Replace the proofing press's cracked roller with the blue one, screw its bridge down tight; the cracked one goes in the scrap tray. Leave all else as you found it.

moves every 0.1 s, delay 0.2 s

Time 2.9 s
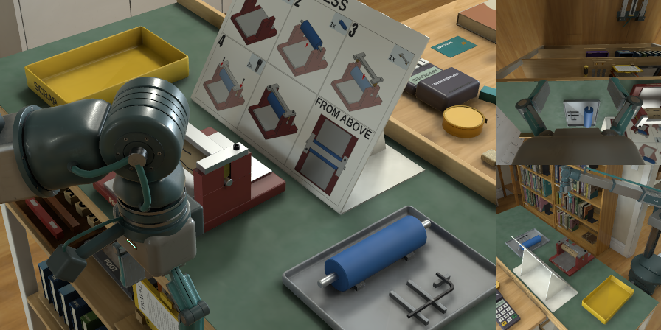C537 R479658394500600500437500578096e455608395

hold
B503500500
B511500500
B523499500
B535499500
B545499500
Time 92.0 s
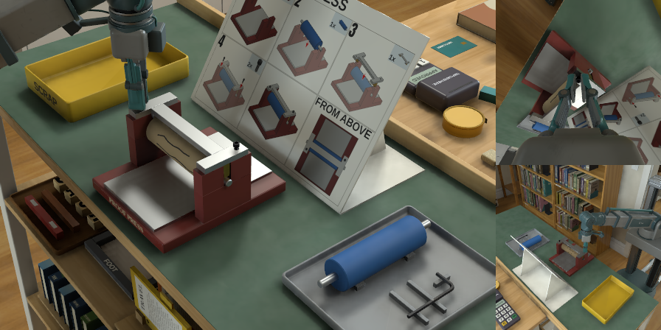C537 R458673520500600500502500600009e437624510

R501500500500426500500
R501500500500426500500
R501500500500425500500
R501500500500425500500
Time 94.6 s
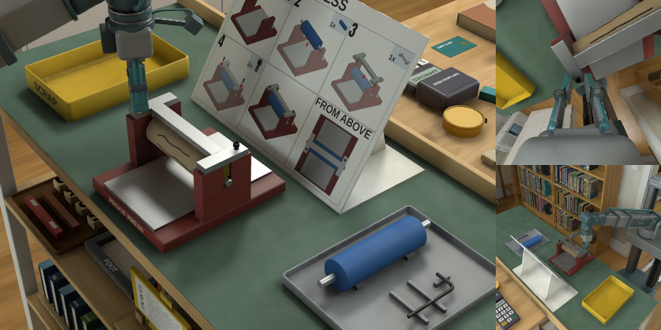C537 R458673520501600500522500402024e437624510

R504487497500510500500
R509477493500522500500
R519477486500535500500
R529485480500543500500
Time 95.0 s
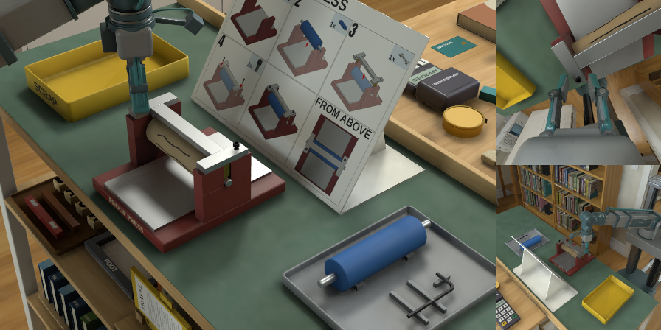C537 R459672520501600500520500402040e437623510

R535496476500548501500
R537505474500550501500
R534513476500548500500
R529518479500544500500
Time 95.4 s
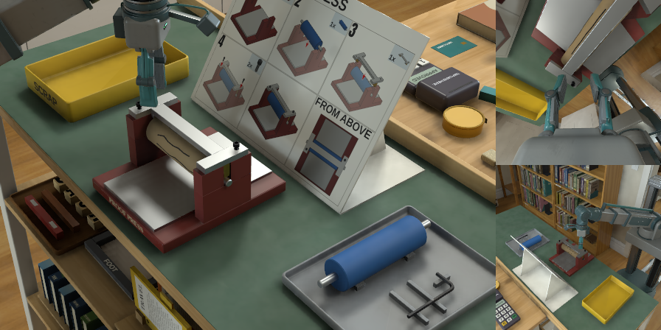C537 R466666515501600500477500403042e444618506

R520522485500536499500
R511522491500527500500
R505520496499517500500
R502517498499508500460
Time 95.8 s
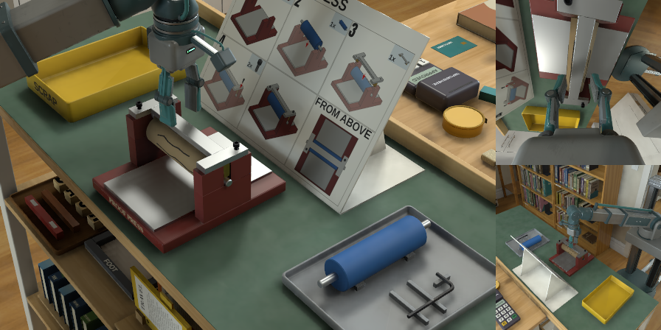C537 R476671508500600500432500426042e454622500

R501511499500503500460
R500506500500500499460
R500502500500500500465
hold
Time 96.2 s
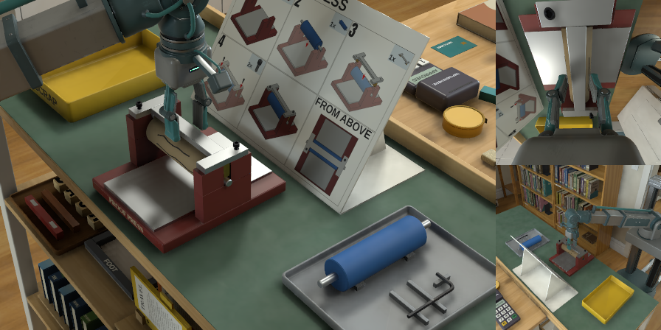C537 R478677506500600500422500437034e455627499

hold
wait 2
R500495500
R500489500
R500482500
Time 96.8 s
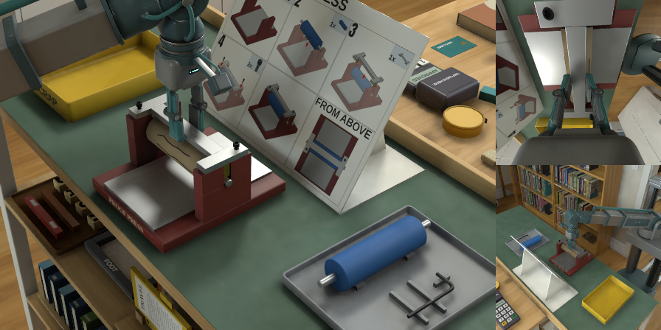C537 R478677506500600500422500437024e455627499

R499476500
R494469496
R486466489
R471472477
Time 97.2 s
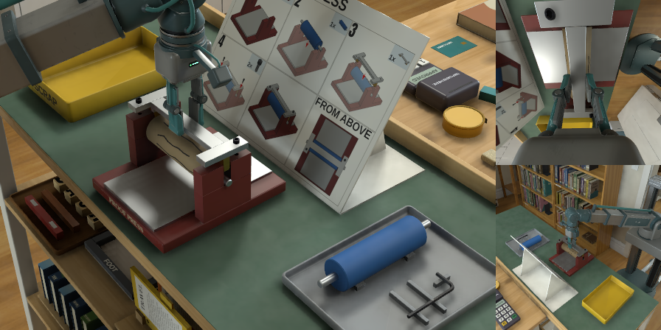C537 R478673506500600500422500437024e455624499

R459485467
R455510465
R460532469
R472549478
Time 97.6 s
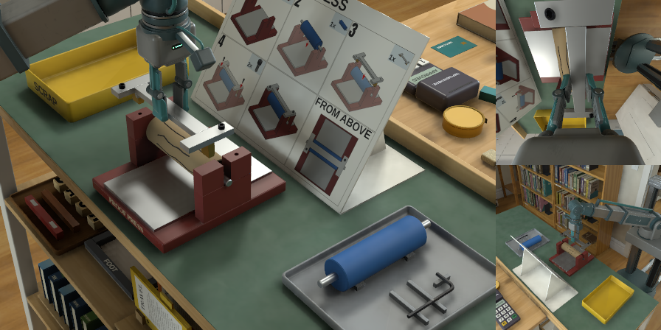C537 R471664501500600500422500437024e448617494

R483554487
R492549494
R496541497
R498530499
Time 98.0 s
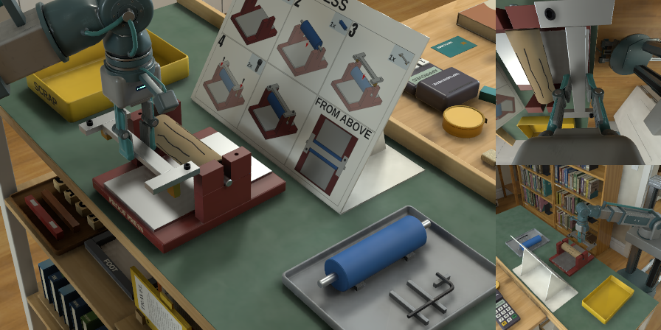C537 R460678492500600500422500437024e437629486

R499523499
R500516500
R500514500500500499518
hold
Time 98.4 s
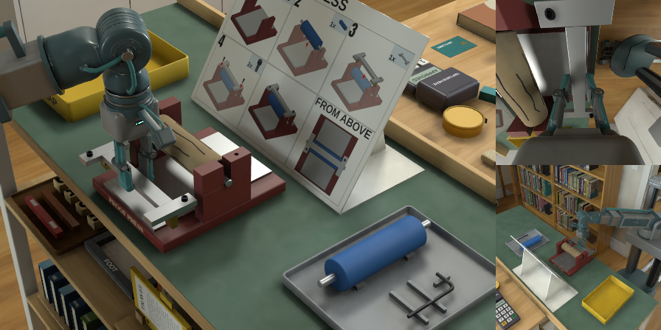C537 R459690491500600500422500437024e436639486

hold
hold
hold
hold
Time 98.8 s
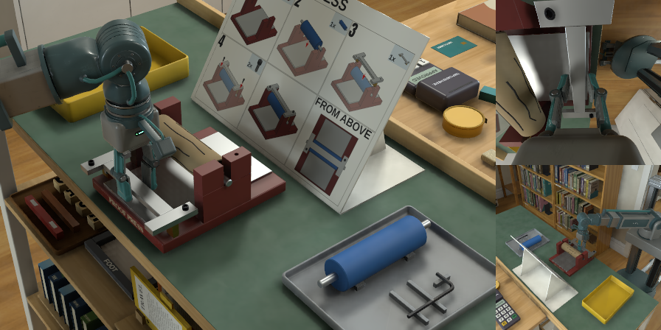C537 R459694491501600500422500437037e435642486

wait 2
R500486500500500500528
R501471501
R505455504
R511447509
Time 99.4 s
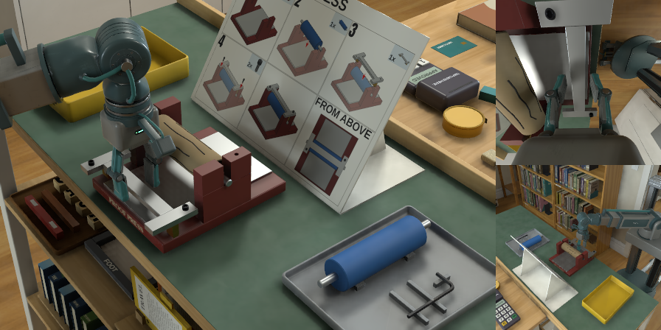C537 R459692491501600500422500437045e435641486

R522449517
R532458525500500501500
R541477532
R544496535
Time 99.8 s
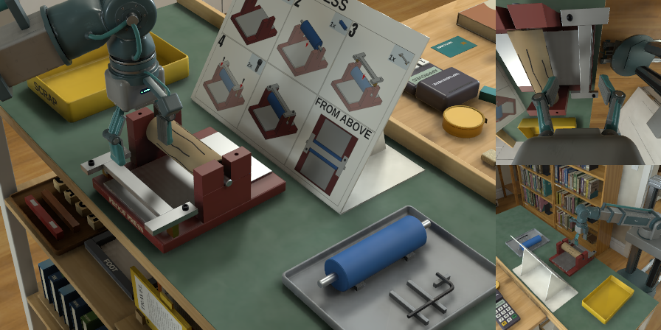C537 R463676495501600500422501437070e438628488

R536517529
R523530519
R511535510
R504532503
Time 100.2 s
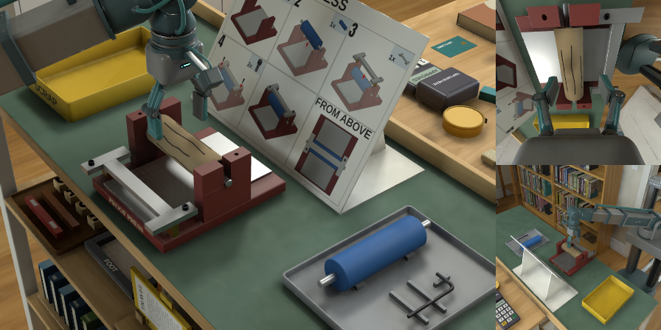C537 R476675505500600499422499437070e452624497

R501527501
R500521500
R500513500
hold
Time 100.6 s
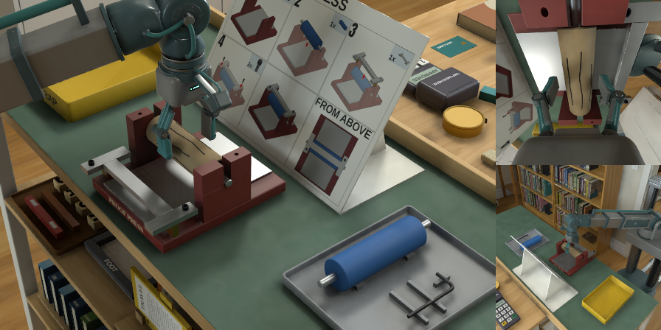C537 R478685507500600500422500437070e455633499

hold
R500501500500500500460
R500501500500500500460
R500500500500500500460
hold
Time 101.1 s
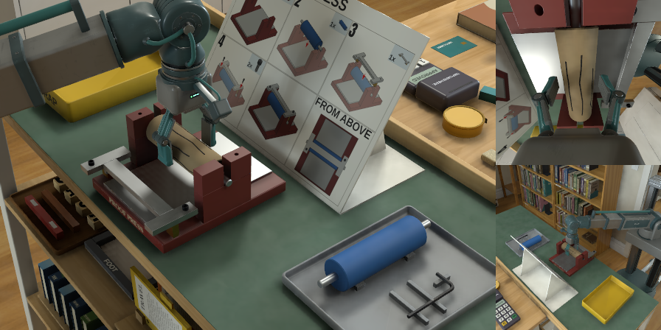C537 R478687507500600500422500437070e454636499

R500500500500500500460
R500500500500500500460
R500500500500500500490
R500500500500500500490
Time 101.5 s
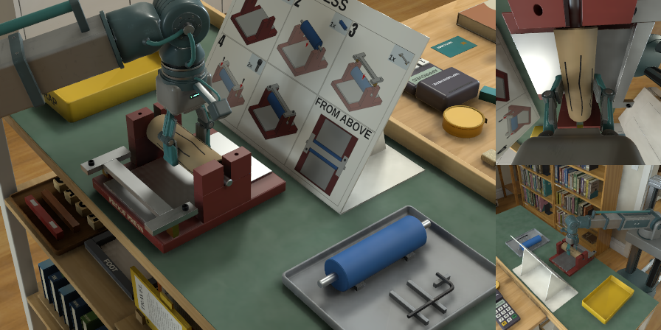C537 R478687506500600500422500437049e454636499

R500500500500500500490
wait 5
R501494500
R501487500
R500478500
R499471500
R499460502500497500500
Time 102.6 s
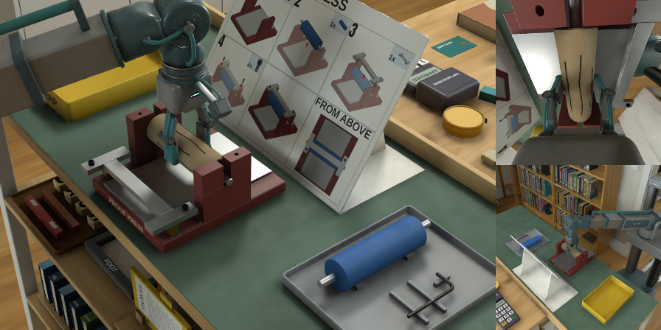C537 R478687507500600500422500437048e455635499

R497453506500494500500
R490455521500486500500
R481465538500478500500
R474480552500473500500
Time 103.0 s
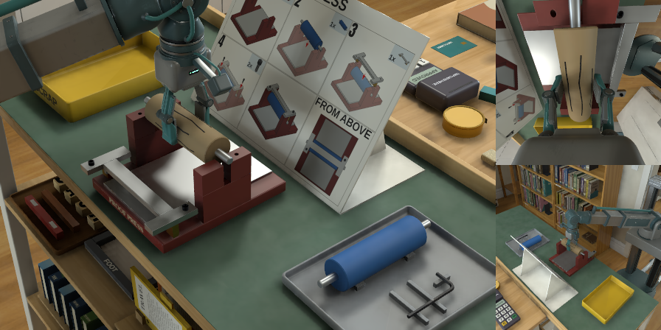C537 R478675507500600500424500435048e455626500

R472491558500471500500
R470500560500470500500
R470505561501470500500
R470509561501470500500
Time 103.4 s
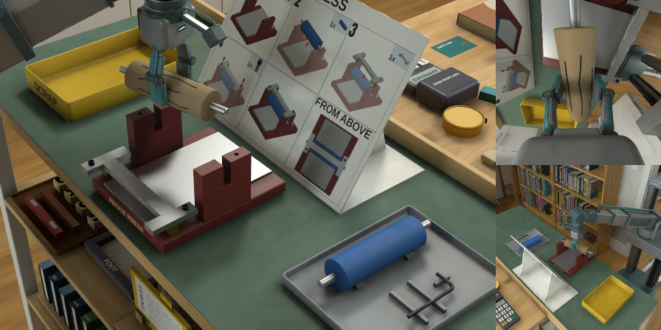C537 R471667521500600499444500417048e449618512

R470511561501470500500
R470512561500470500500
R470513561500470500500
R470514560500470500500
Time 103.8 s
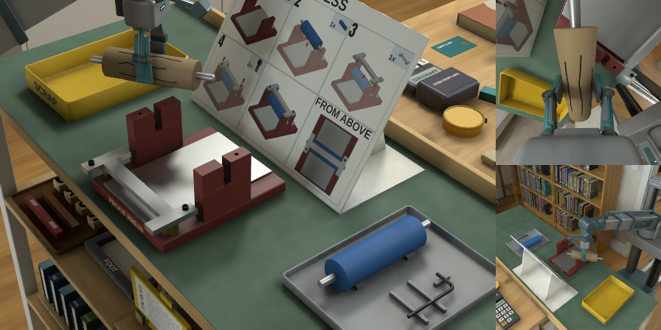C537 R461670541501600500475500403048e440621528

R471515560501470501500
R471515560501470501500
R471515560501470500500
R471516559500470500500
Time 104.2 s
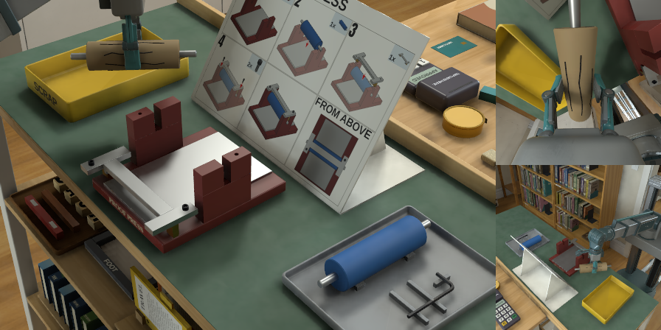C537 R451675560501600499509499400048e432625545

R472516556500471500500
R475514550500475500500
R479512542501479500500
R483509533501483500500
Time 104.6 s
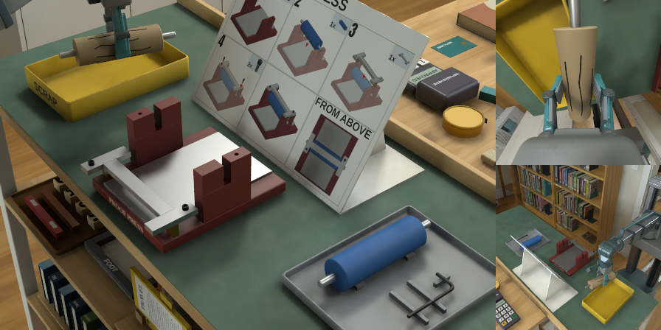C537 R441680580501600500541499409048e424630562

R487506525501487501500
R492503515
hold
R499499502500499500500
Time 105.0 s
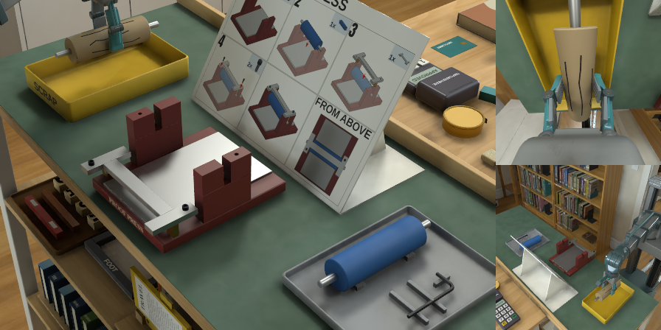C537 R435684592501600500560500420048e419633573

hold
hold
R500499500500508500500
R499500500500515500500
R499500500500522500500
